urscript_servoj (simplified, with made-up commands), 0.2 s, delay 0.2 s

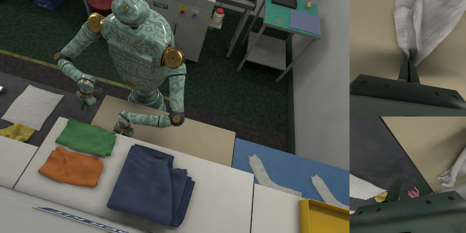R joints 56 34 -66 122 80 -127 -56, 455 -136 128, 42 -5 -91, 14 99 0, 39. L joints 58 32 -79 103 71 -98 104, 469 130 21, 28 2 -96, 6 -100 0, 3. Torso joints 344. Base. Camera 756 507 1198, -45 -13 -89, -45 88 10
right: servoj([0.9806, 0.5871, -1.1523, 2.1217, 1.4050, -2.2157, -0.9805])
right: rq_move(165)
left: servoj([1.0193, 0.5651, -1.3873, 1.7951, 1.2394, -1.7114, 1.8112])
left: rq_move(249)
set_torso([0.344])
set_base([0.000, 0.000, 0.0000])

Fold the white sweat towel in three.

left: servoj([0.9931, 0.5954, -1.4218, 1.9451, 1.3447, -1.8291, 1.9628])
left: rq_move(250)
